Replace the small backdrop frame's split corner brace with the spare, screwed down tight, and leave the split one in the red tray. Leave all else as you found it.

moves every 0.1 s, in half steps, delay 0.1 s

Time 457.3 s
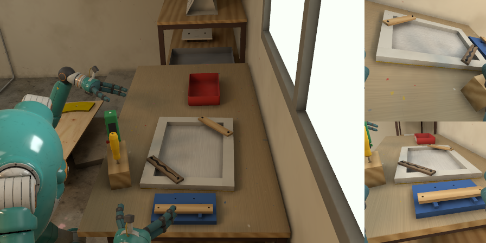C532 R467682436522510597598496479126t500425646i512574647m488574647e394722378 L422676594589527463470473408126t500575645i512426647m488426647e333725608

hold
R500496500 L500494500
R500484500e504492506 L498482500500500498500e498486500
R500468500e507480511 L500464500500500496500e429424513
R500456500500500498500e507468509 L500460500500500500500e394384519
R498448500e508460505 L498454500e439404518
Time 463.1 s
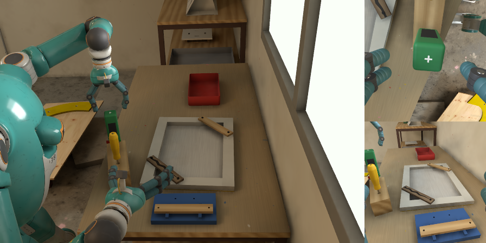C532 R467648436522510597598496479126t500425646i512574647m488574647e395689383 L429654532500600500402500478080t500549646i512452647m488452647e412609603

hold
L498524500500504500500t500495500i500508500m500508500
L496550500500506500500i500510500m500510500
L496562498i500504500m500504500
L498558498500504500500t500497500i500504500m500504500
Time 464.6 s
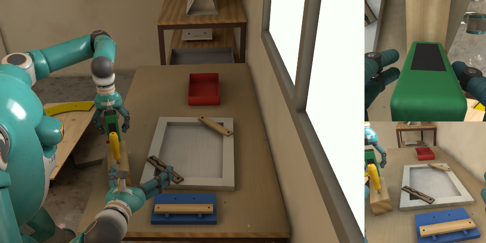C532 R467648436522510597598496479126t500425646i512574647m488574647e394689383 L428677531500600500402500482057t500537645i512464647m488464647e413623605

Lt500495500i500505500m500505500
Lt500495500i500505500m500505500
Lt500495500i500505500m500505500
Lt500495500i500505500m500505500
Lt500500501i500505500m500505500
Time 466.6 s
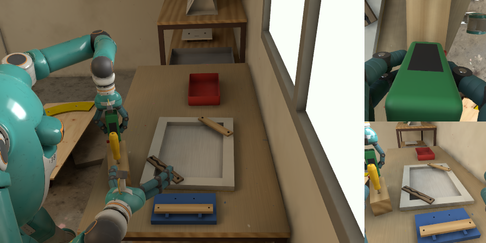C532 R467648436522510597598496479126t500425646i512574647m488574647e394689383 L429677531500600500402500482035t500526644i512474646m488474646e413623605

R501502570490498503500t500512500i500488500m500488500 L498448500e498464498
R503502598486496505500t500511500i500489500m500489500 L500436500e496456498
R504506615483496507500t500509499i500496499m500496499 L500436500
R503506625483496507500t500506502i500495501m500495501 L500436498
R503506627483496507500t500496500i500498500m500498500 L504440496
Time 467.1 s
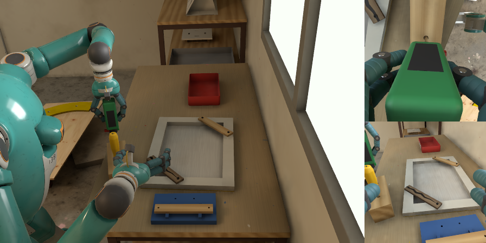C532 R468650462518523596598498482104t500440646i512561647m488561647e404686385 L428662531500600500402500482035t500526644i512474646m488474646e413613604

R503504627482496505500t500499500i500497500m500497500e580478534 L531448488500506500500
R503504625482496505500t500501498e585478546 L562458480500514500500
R506504613488496505500t500509501i500495501m500495501 L586466470500518500500
R509502597492498503500t500523501i500483501m500483501 L601466463500522500500e532468438
R509502575t500504500i500497500m500497500 L607468461500522500500e531462430
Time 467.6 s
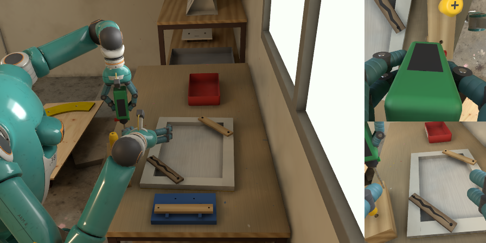C532 R469651493513537592599500486089t500447647i512553648m488553648e424681397 L446651525499600500400499495035t500526644i512474646m488474646e419608593

R507500551t500494499i500505499m500505499 L607466463500522498500e531474426
R504500526 L597470467500522498500e529484426
Rt500493499 L586474470500518498500e519472431
L566478477500514496500e510472445
L543484485500510496500e507482460
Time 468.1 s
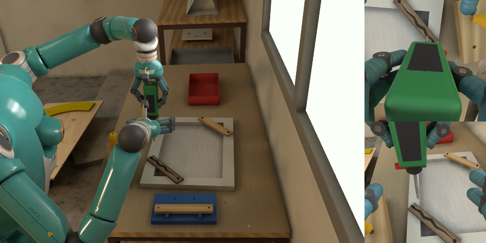C532 R470651500514537592599500485099t500441646i512557647m488557647e427680402 L470644516499600500401499512035t500526644i512474646m488474646e426601575

L523490494e506494478
Le502500494
hold
hold
hold
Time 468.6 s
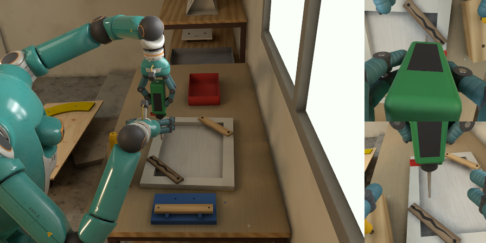C532 R470651500514537592599500485099t500441646i512558647m488558647e427680402 L472643515500600500401500514035t500526644i512474646m488474646e426601572

hold
L500500500
hold
hold
L500498500
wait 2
R510504523
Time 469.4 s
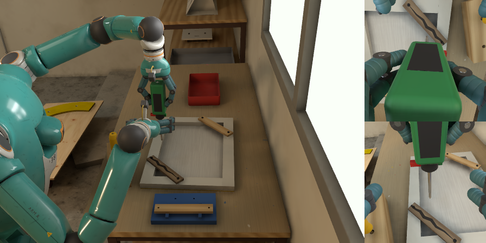C532 R470651500514537592599500485099t500441646i512558647m488558647e427680402 L472643515500600500401500514035t500526644i512474646m488474646e426601572

R523508546
R530510558
R528510556
R525508542
R522504530
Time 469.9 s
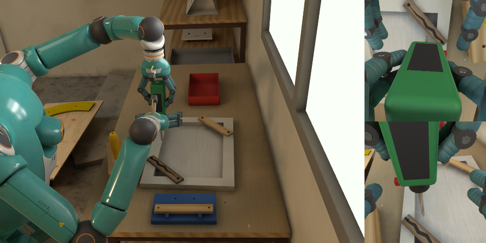C532 R477654513513538592599500486099t500441646i512558647m488558647e433679412 L473643516500600500401500514035t500526644i512474646m488474646e426601572

R521502513
R520502503
R522500498
R520500495
R514500497
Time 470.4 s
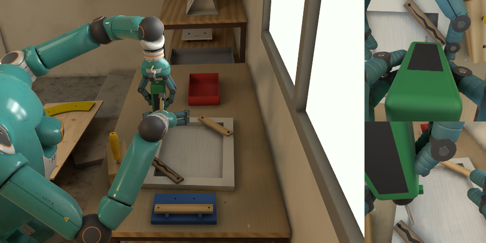C532 R482654514513537592599500486102t500439645i512558647m488558647e436678414 L473643515500600500401500514035t500526644i512474646m488474646e426601572

hold
R502500498t500504501
hold
R498500498t500505501 L500502498
R484498493t500506501 L513518483500490502500
R467496484e485512485 L528540466500480502500
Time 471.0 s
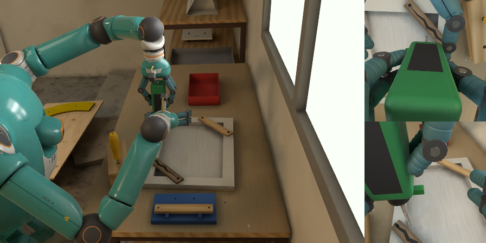C532 R482654514514537592599500485099t500441646i512558647m488558647e435678413 L474645514500600499401500511035t500526644i512474646m488474646e427602571

R453492457t500501500 L542558451502472500500
R447488430t500498500 L546564443500468498500
R438488409 L542562449500470498500
R425474397t500498499i500487502 L540568471502474500500
R417468392i500473505e428506415 L534572498504480502500
